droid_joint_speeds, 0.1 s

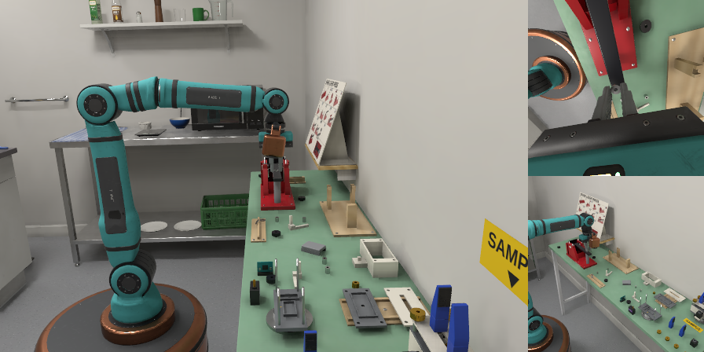R joints -15 -8 104 -1 84 95, 558 130 149, 0 -1 -100, 98 18 0, 17. Camera 761 -1204 490, -17 95 -26, 98 17 -3

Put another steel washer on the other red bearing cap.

[-0.42, 0.18, -0.29, 0.00, 0.11, 0.42, 1.00]
